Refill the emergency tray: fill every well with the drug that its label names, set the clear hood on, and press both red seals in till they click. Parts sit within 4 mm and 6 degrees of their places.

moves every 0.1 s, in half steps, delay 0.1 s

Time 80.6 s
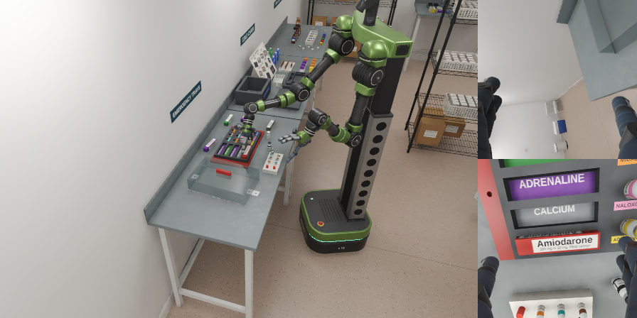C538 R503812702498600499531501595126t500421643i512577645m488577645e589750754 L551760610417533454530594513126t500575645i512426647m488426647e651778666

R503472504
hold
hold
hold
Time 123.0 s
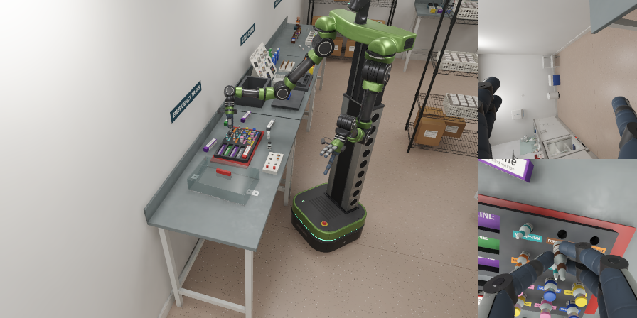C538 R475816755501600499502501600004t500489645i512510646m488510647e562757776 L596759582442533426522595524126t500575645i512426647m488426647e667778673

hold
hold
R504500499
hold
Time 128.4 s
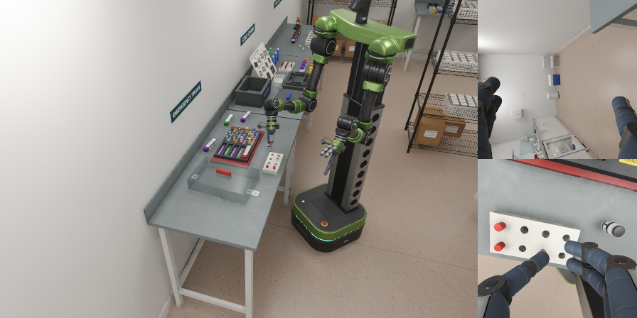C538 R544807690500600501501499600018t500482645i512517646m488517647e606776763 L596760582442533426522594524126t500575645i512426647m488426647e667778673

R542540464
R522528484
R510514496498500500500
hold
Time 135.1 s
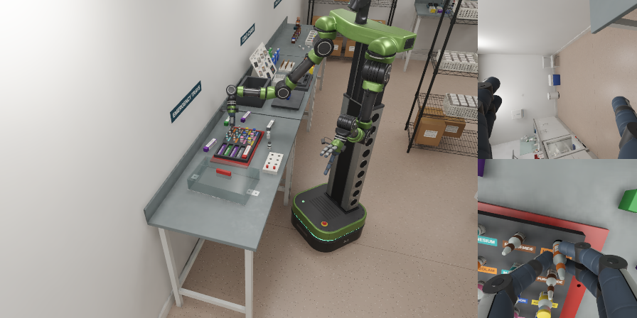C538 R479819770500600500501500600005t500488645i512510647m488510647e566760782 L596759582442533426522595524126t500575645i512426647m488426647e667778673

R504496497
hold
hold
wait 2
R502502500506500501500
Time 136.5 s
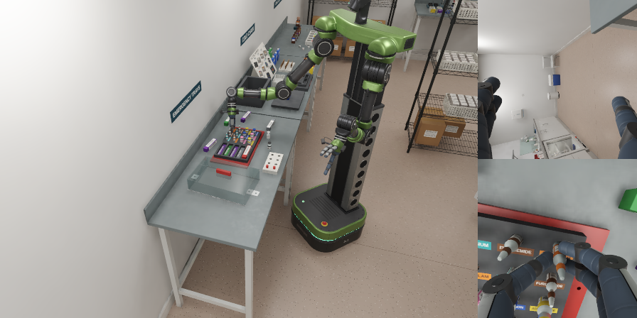C538 R479822769500600505501495600005t500488645i512510647m488510647e566760780 L596759582442533426522595524126t500575645i512426647m488426647e667778673

R502510500
R502510500
R502510500
hold
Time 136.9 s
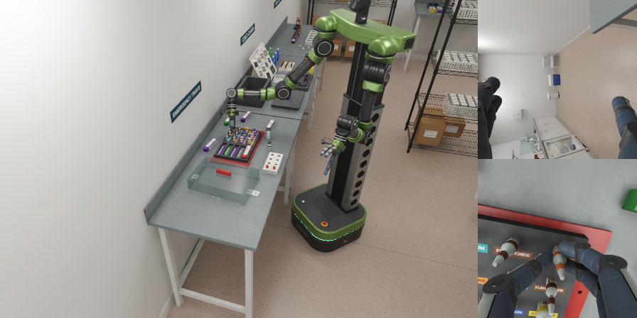C538 R479824769500600505501495600005t500488645i512510647m488510647e566760780 L596759582442533426522595524126t500575645i512426647m488426647e667778673

hold
hold
Rt500504499m500496499
R502496502t500501500i500499500m500499500
Rt500499500i500501500m500501500
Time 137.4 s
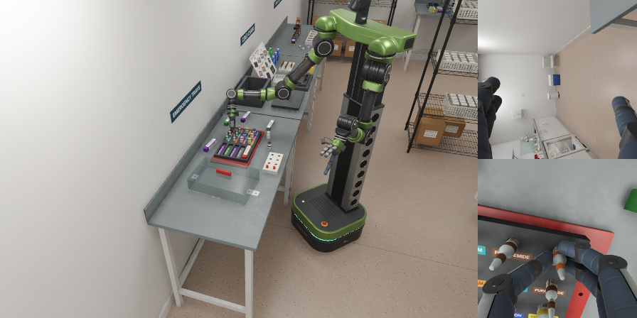C538 R479825769500600505501495600005t500488645i512510647m488510647e566760780 L596759582442533426522595524126t500575645i512426647m488426647e667778673

R502494502t500498500i500502500m500502500
R502484500t500497500i500504500m500503500
R502472500t500496500i500505500m500504500
R502450500t500495500i500506500m500507499
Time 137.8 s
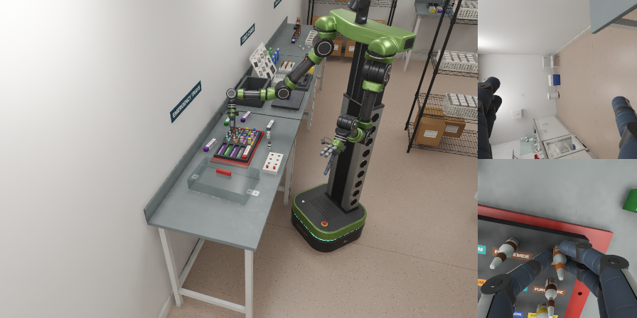C538 R479824769500600505501495600010t500485645i512512647m488512647e566760780 L596759582442533426522595524126t500575645i512426647m488426647e667778673

R504436499t500497500i500504500m500505499
R502434500
R504446499m500501500
R502466500
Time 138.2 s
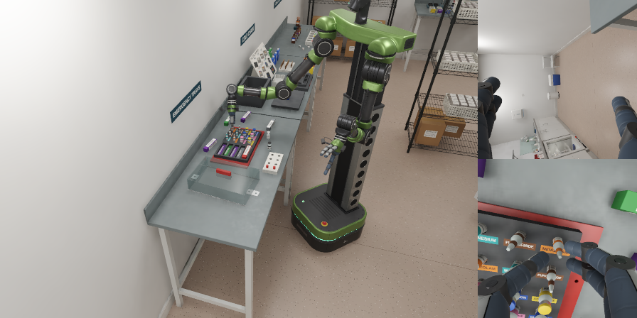C538 R479814769500600505501495600019t500482645i512517647m488518646e566760780 L596759582442533426522595524126t500575645i512426647m488426647e667778673

hold
hold
hold
hold
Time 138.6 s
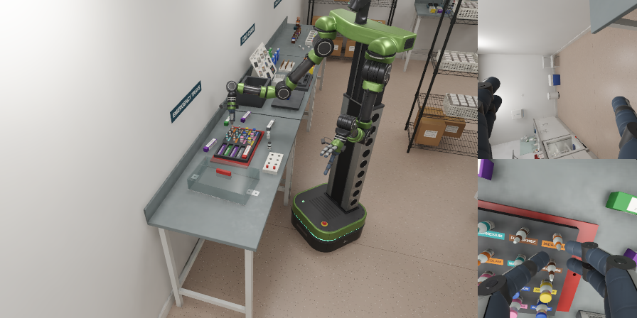C538 R479811769500600505501495600019t500482645i512517647m488518647e566760780 L596759582442533426522594524126t500575645i512426647m488426647e667778673

R502488510500502500500t500492500i500508500m500508500
R498480525498506502500t500483500i500517500m500516500
R493476554499512504500t500476500i500524500m500524500
R488482583497518507500t500473500i500527500m500527500
R484490608497524509500t500472500i500528500m500528500
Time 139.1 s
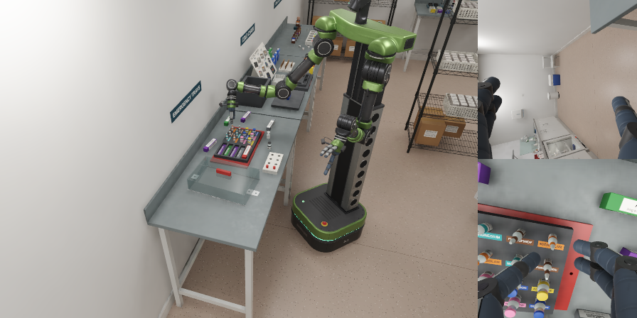C538 R478809774499600505505496600054t500463646i512535647m488535647e566760783 L596760582442533426522595524126t500575645i512426647m488426647e667778673

R481500623497528509500t500472499i500528499m500528499
R480512629497530509500t500472498i500524499m500524499
R480524629498530511500t500477496i500523496m500523496
R484538617500526510500
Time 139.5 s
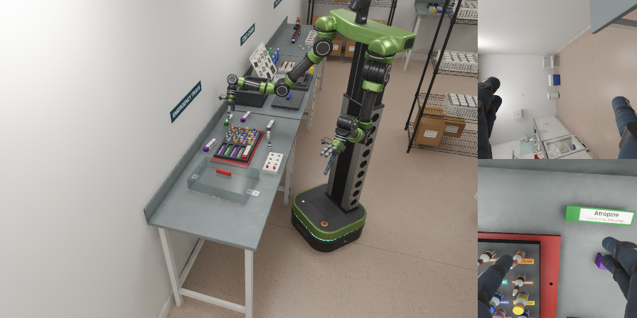C538 R475809795495600503522498598122t500429645i512567647m488567647e566758792 L596759582442533426522595524126t500575645i512426647m488426647e667778673

R487550600499522508500t500494498i500509497
R493552566501514506500
R497546539501510504500
R501530516m500501500
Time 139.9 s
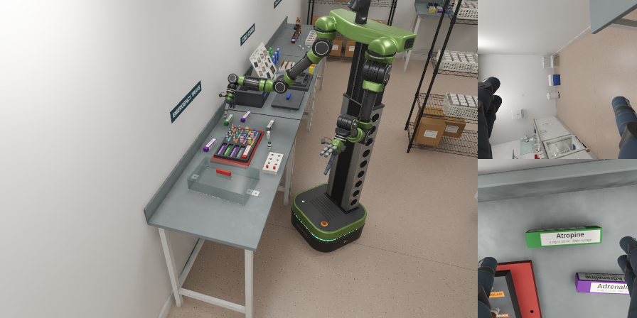C538 R472818811491600503533500594126t500419642i512579644m488579644e565756798 L596759582442533426522595524126t500575645i512426647m488426647e667778673

hold
hold
hold
R502508498
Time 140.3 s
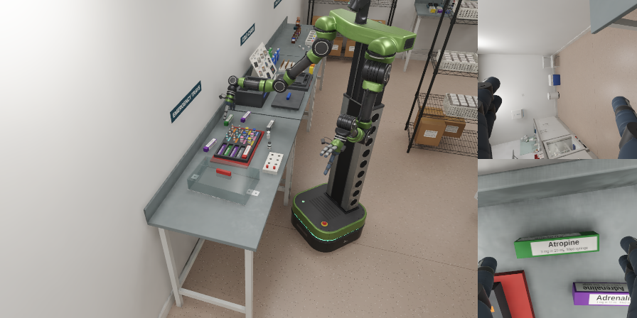C538 R472821812490599504535500594126t500419642i512579644m488580644e565756798 L596759582442533426522595524126t500575645i512426647m488426647e667778673

R501520496500498500500
R502536498
R502546498
R502546500
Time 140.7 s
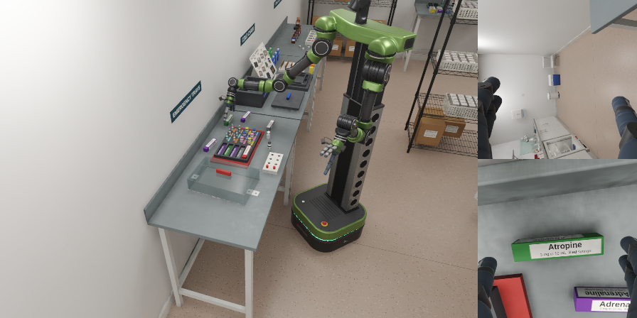C538 R472826812491599503534500594126t500419642i512579644m488580644e564755799 L596759582442533426522595524126t500575645i512426647m488426647e667778673

R502536500
R504522499
R504508499
hold
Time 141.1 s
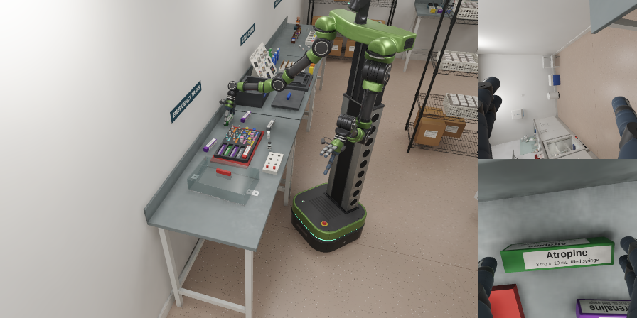C538 R472831812491599503534500594126t500419642i512579644m488580644e562754799 L596759582442533426522595524126t500575645i512426647m488426647e667778673

hold
Rt500506503i500497502m500495503
Ri500496502m500494503
R502498500t500506503i500496503m500494503
Rt500505501i500495502m500494501
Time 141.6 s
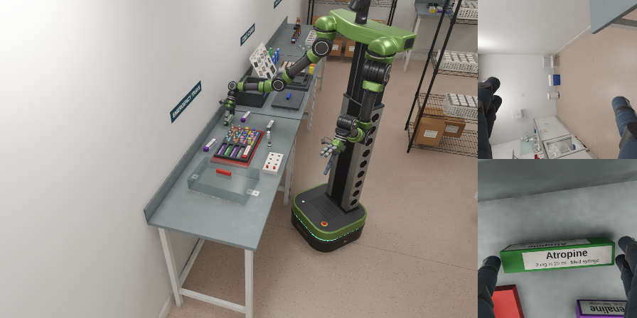C538 R472831812490599503534500594126t500424645i512576645m488575646e562754799 L596759582442533426522595524126t500575645i512426647m488426647e667778673

Rt500505500i500495501m500495500
Rt500504500i500494500m500497500
R502496500t500499500i500497500m500501500
Rt500504502i500498501m500496502
